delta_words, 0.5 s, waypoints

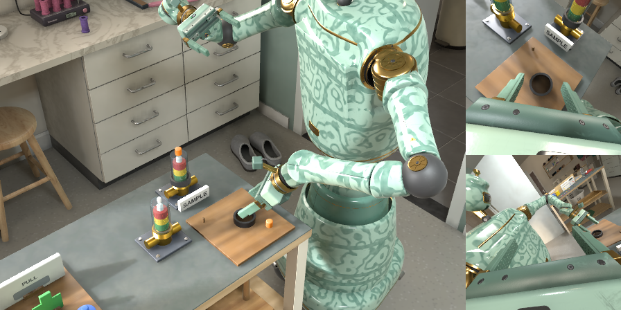R -39 777 1531, 67 7 -74, -70 40 -59, 110. L 34 1067 1179, -62 75 23, 34 0 94, 75. Camera 1141, 0 61 79, 100 1 0

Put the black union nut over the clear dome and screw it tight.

R left 1 L left 10 down 49 away 4 tipaway 0
